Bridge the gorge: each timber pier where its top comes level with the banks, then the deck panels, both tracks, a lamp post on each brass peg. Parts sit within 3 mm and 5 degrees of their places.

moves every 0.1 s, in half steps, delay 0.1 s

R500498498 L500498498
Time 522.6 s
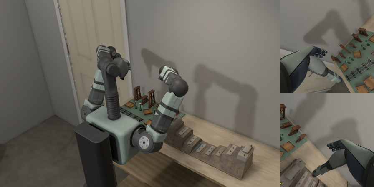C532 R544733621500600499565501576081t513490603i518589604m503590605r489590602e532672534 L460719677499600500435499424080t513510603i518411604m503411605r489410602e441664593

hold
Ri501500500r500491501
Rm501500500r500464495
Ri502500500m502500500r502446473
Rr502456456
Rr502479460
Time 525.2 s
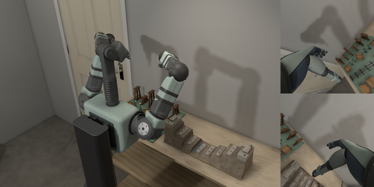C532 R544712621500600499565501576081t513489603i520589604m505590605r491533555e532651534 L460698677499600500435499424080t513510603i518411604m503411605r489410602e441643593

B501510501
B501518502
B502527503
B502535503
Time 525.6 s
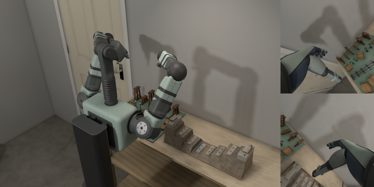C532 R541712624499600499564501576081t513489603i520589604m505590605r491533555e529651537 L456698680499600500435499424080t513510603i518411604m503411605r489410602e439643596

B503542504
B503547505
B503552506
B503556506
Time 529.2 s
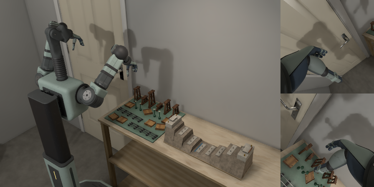C532 R469740706500600498561502579067t513500605i520579606m505581606r491533555e460662622 L370698750499600500441499419080t513510603i518411604m503411605r489410602e358643664

R539598519502504498500t500513500i500494500m500492499r500500499
R541600521t499500500i500501500m500499500r501500500e522572541
R541600523500504500500t500495499i500503500m500502500e520578540
R541600521r500500501
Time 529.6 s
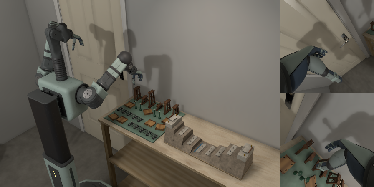C532 R478761711500600499563501578059t512505606i520577606m505577605r492534555e464674630 L369698750499600500441499419080t513510603i518411604m503411605r489410602e358643664

R539596521502502500500
R539596519502502498500
R532582514
R522566511500502500500
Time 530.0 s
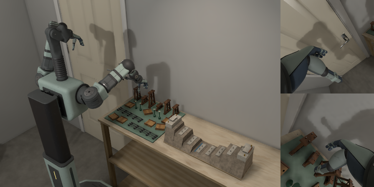C532 R486782716500600499564501577069t513498604i520580606m505580605r492534556e467691638 L370698750499600500441499419080t513510603i518411604m503411605r489410602e358643664

R513542504
R504526499
R502510498
R498504498
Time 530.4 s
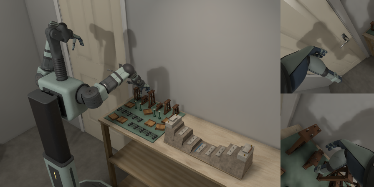C532 R489790717500600499564501576069t513498604i520580606m505580605r492534556e466700641 L370698750499600500441499419080t513510603i518411604m503411605r489410602e358643664

hold
hold
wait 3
R499496494
hold
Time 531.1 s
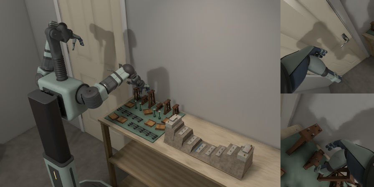C532 R489791717500600499564501576069t513498604i520580606m505580605r492534556e466700641 L370698750499600500441499419080t513510603i518411604m503411605r489410602e358643664

hold
hold
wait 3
R496508501502500500500t500504500i500498500m500497500
R495518505504498499500t500506500i500497500m500495500
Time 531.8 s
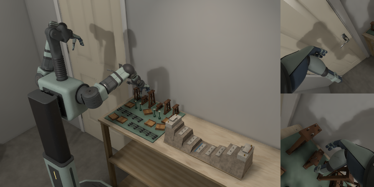C532 R489790717500600499564501576069t513498604i520580606m505580605r492534556e466700641 L370698750499600500441499419080t513510603i518411604m503411605r489410602e358643664

R496526503t500506500i500497500
R498528500t500506500i500497500m500495500
R498522498t500506500i500497500m500495500
R498512498t500505500i500497500m500495500
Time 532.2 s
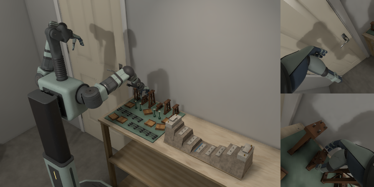C532 R488796718500600500564500577057t513505604i520576606m505575605r492534556e466704642 L370698750499600500441499419080t513510603i518411604m503411605r489410602e358643664

R500504498t499500500i500497500m500495500
Ri500497500m501500500
Ri500496500m500501500
Rt500501500
Rt500502500i500501500m500499500
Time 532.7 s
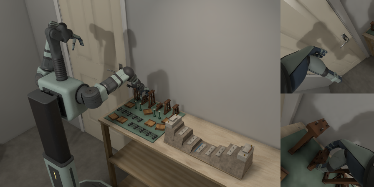C532 R488797718500600501564500577055t512505604i520572606m506573605r492534556e465705642 L370698750499600500441499419080t513510603i518411604m503411605r489410602e358643664

R499498496t501507500i500499500m500496500r500500499
Rt501512500i500497500m500494499r500500497
Rt501513500i500494500m500494499
R500494498m500494499
R500476498t500512499i499493500m500493499r500500498
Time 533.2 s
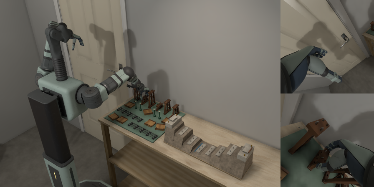C532 R488797718500600501564500577052t513508605i520572606m505572605r492534553e465705642 L370698750499600500441499419080t513510603i518411604m503411605r489410602e358643664

R500450498r500500498
R499420492t500513499r500500498
R500402484
R506394469r500500498e519428459
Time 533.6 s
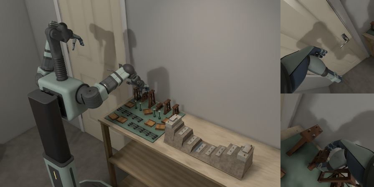C532 R488788718500600501564500577051t512508605i519572606m505572605r492534551e466698640 L370698750499600500441499419080t513510603i518411604m503411605r489410602e358643664

R510398456
R515402447
R515404445r500501498
R515402445
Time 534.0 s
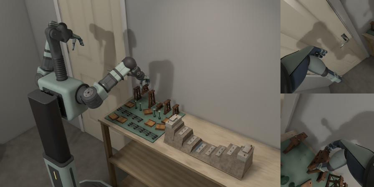C532 R490767710500600501564499577051t512508605i519572606m505572605r492534549e470682629 L370698750499600500441499419080t513510603i518411604m503411605r489410602e358643664

R515402445
R515404445
R514406444r500501499
R519418433
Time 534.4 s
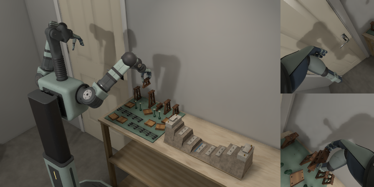C532 R494747698500600501564499577051t512508605i519572606m505572605r492535548e471669615 L370698750499600500441499419080t513510603i518411604m503411605r489410602e358643664

R525436420
R534470409e524496410
R539502402
R541524400
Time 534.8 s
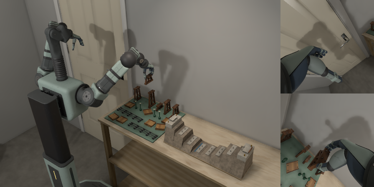C532 R499733682501600501564499577051t512508605i519572606m505572605r492536547e473663597 L369698750499600500441499419080t513510603i518411604m503411605r489410602e358643664

R541530402
R541530403
R543528403
R545524405
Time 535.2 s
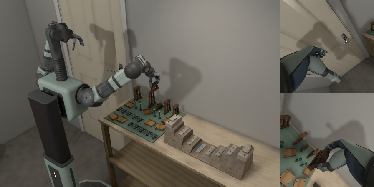C532 R508739661500600501564499577051t512508605i519572606m505572605r492536547e478669577 L370698749499600500441499419080t513510603i518411604m503411605r489410602e358643664

R547522405e512566414
R552522406e515592417
R554522408e512608428
R556522408e508618442
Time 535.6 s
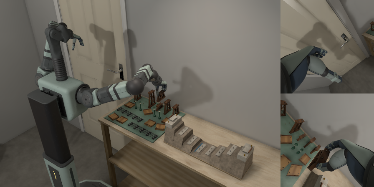C532 R519744641500600501564499577051t512508605i519572606m505572605r492536547e481684558 L370698749499600500441499419080t513510603i518411604m503411605r489410602e358643664

R558522411e502612457
R559524413
R561526413
R563526413e492536487 Le500502502
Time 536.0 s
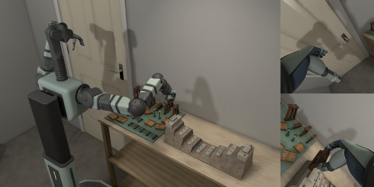C532 R532749622500600501564499577051t512508605i519572606m505572605r492536547e481708548 L370698749499600500441499419080t513510603i518411604m503411605r489410602e358643664

R565530416
R564546419
R555558432
R531562461
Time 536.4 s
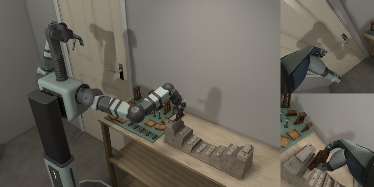C532 R545757605500600501564499577051t512508605i519572606m505572605r492536547e480715545 L370698749499600500441499419080t513510603i518411604m503411605r489410602e357643665

R512560484
R500544498
R496526501e499494496
R496510499e502494500
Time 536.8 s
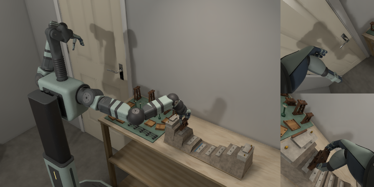C532 R550769600501600501564499577051t512508605i519572606m505572605r492536547e479717545 L370698749499600500441499419080t513510603i518411604m503411605r489410602e357643665

R496504499e500496500
Re502498502
hold
hold
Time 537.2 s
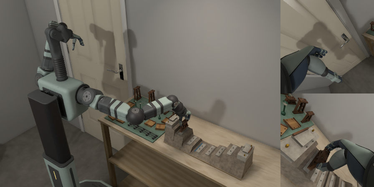C532 R550771600501600501564499577051t512508605i519572606m505572605r492536547e479717544 L370698749499600500441499419080t513510603i518411604m503411605r489410602e358643664

hold
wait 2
R494496501
hold
R494498501
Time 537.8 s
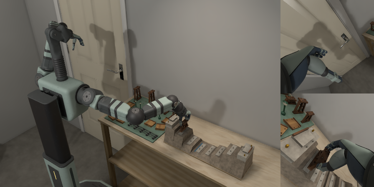C532 R550771600501600501564499577051t512508605i519572606m505572605r492536547e479717544 L370698749499600500441499419080t513510603i518411604m503411605r489410602e358643664

hold
hold
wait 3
R498498498
R497502496
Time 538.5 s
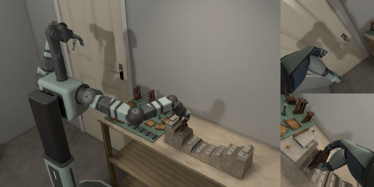C532 R550771600501600501564499577051t512508605i519572606m505572605r492536547e479717544 L370698749499600500441499419080t513510603i518411604m503411605r489410602e358643664

R497506496
R495508497
R496508499
R496510499
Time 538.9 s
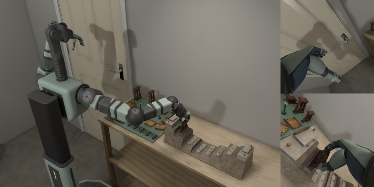C532 R550773600501600501564499577051t512508605i519572606m505572605r492536547e479717544 L370698749499600500441499419080t513510603i518411604m503411605r489410602e358643664

R496510499
R496506499
hold
hold
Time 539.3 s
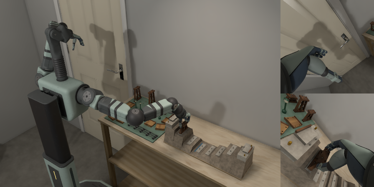C532 R550775600501600501564499577051t512508605i519572606m505572605r492536547e478718544 L370698749499600500441499419080t513510603i518411604m503411605r489410602e358643664

Rt501506500i500497500m499496500
Rt501500500i500499500m500499500
Rt500499500i500501500m500501500
hold
Rt500499500i500501500m500501500
Rt500499500i500501500m500501500
Rt500495500i500505500m500505500
Rt500492500i500508500m500507500r500499504
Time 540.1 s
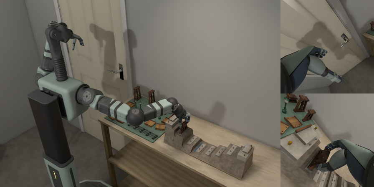C532 R550775600501600501564499577056t512505605i520574606m505574605r492536547e478718544 L370698749499600500441499419080t513510603i518411604m503411605r489410602e358643664

hold
Ri500503500r500499504
R496486503r500499505
R497466506
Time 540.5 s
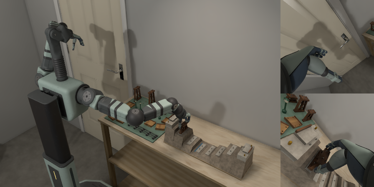C532 R550775600501600501564499577070t512498605i520581606m505580605r492535551e478718544 L370698749499600500441499419080t513510603i518411604m503411605r489410602e358643664

R491450525r500499504
R482448557r500500502
R475456586
R473470599
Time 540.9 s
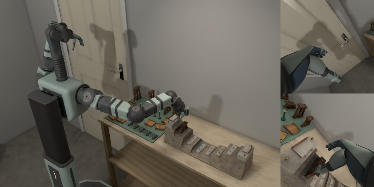C532 R548766608501600501564499577071t512497605i520581606m505581605r492534555e480714545 L370698749499600500441499419080t513510603i518411604m503411605r489410602e357643665

R474486603
R472498603
R471510601500500500500
R473520599
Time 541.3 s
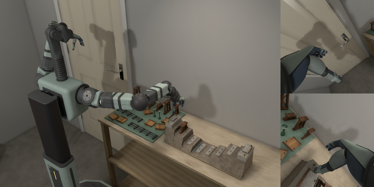C532 R543764630500600500564500577071t512497605i520581606m505581605r492534556e485703556 L370698750499600500441499419080t513510603i518411604m503411605r489410602e358643664

R473526599
R473528601
R473526601
R473524601
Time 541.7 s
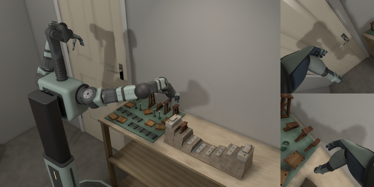C532 R538770652500600500564500577071t512497605i520581606m505581605r492534556e489696573 L370698749499600500441499419080t513510603i518411604m503411605r489410602e358643664

R471520601
R472518603
R474516590
R478514574e490518576
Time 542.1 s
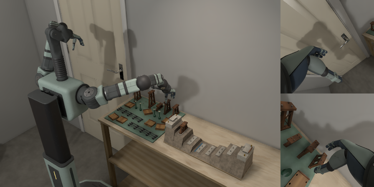C532 R533775673500600500564500577071t512497605i520581606m505581605r492534556e490696593 L370698749499600500441499419080t513510603i518411604m503411605r489410602e358643664

R486514548e493522551
R493514521
R497512505500500500500
R498508498
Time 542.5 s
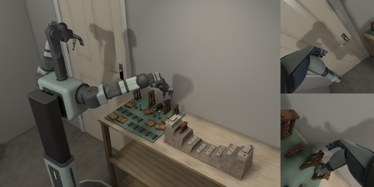C532 R530779682500600500564500577071t512497605i520581606m505581605r492534556e489699604 L370698750499600500441499419080t513510603i518411604m503411605r489410602e358643664

hold
hold
hold
hold
hold
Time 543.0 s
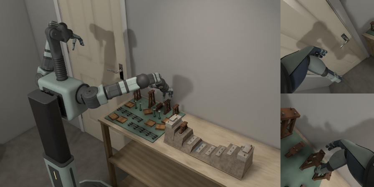C532 R530780682500600500564500577071t512497605i520581606m505581605r492534556e489700605 L370698750499600500441499419080t513510603i518411604m503411605r489410602e358643664

hold
hold
hold
R500498498
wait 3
R496508501t501503500i500498500m500497500
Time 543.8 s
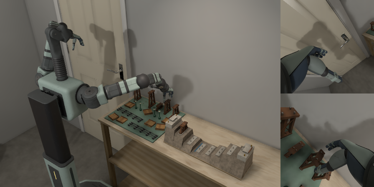C532 R531780682500600500564500577071t512497605i520581606m505581605r492534556e489700605 L370698749499600500441499419080t513510603i518411604m503411605r489410602e358643664

R496518501t501504500i500497500m500495500
R498524500t500504500i500497500
R498522500t500504500i500497500m500495500
R498514498t500504500i500497500m500495500
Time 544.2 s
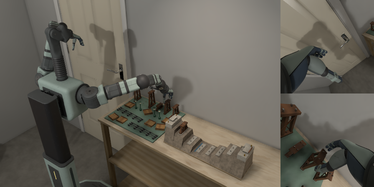C532 R530783682500600500564500577064t513501605i520578606m505577605r492534556e489702606 L370698749499600500441499419080t513510603i518411604m503411605r489410602e358643664

R496506499502500498500t500504500i500497500m500495500
Rt500504500i500497500m500495500
Rt500504500i500497500m500495500
Rt500499500i500497500m500500499
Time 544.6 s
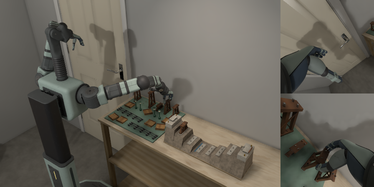C532 R530786682500600501564499577056t513505605i520575606m505572605r492534556e489703606 L370698749499600500441499419080t513510603i518411604m503411605r489410602e358643664

Rt500499500i500497500m500501500
Ri500497500
Ri500497500
Ri500496500
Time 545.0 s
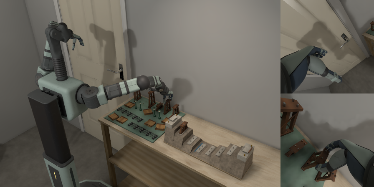C532 R530786682500600501564499577055t513504605i520571606m505572605r492534556e489703606 L370698749499600500441499419080t513510603i518411604m503411605r489410602e358643664

R498498498t500504500i500500499m500498500
Rt500509500i500499500m500496499r500500498
Rt501514500i500496500m500494499
Rr500500497
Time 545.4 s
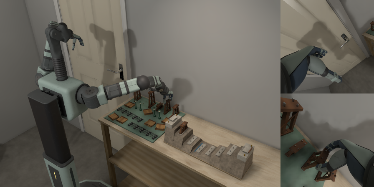C532 R530786682500600500564499577053t513506605i520571605m505571605r492534555e489703606 L370698749499600500441499419080t513510603i518411604m503411605r489410602e358643664

Rt500512499i500493499m500493499
Rr500500498
Rr500500498
Ri499494500r500500498
R498494500
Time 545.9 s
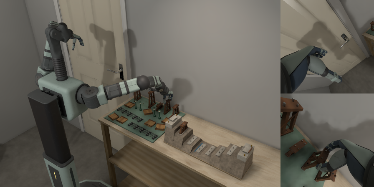C532 R530786682500600500564499577051t512506604i520570605m505570605r492534552e489703606 L370698749499600500441499419080t513510603i518411604m503411605r489410602e358643664

R498474498t501513499r500500498
R499450494
R509424479
R519406461r500501498
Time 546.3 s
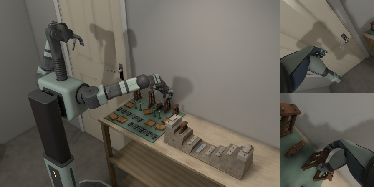C532 R531781682500600501564499577051t513506604i520570605m505570605r492534549e489700605 L370698750499600500441499419080t513510603i518411604m503411605r489410602e358643664

R524398452
R527400450
R527402448e497468462
R529404448r500501499
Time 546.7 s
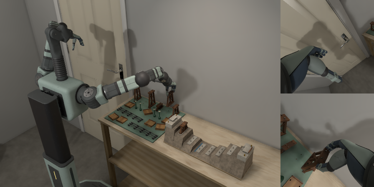C532 R536761673501600501564499577051t513506604i520570605m505570605r492535548e488690595 L370698749499600500441499419080t513510603i518411604m503411605r489410602e358643664

R530410439
R532420427
R535432414
R536442408
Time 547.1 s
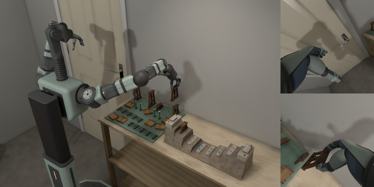C532 R543742660501600501564499577051t513506604i520570605m505570605r492536547e487684585 L370698750499600500441499419080t513510603i518411604m503411605r489410602e358643664

R535448404
R533448403
R527446405
R526444408
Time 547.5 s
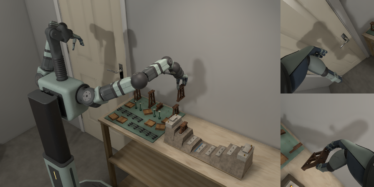C532 R551731640501600501564499577051t513506604i520570605m505570605r492536547e485682575 L370698749499600500441499419080t513510603i518411604m503411605r489410602e358643664

R523456404
R521476402
R517518407500500502500
R515558419
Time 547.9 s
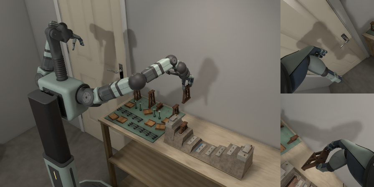C532 R557722620501600500564499577051t513506604i520570605m505570605r492536547e483680569 L370698749499600500441499419080t513510603i518411604m503411605r489410602e358643664

R513586430
R508596438498500498500
R504596443
R504596443
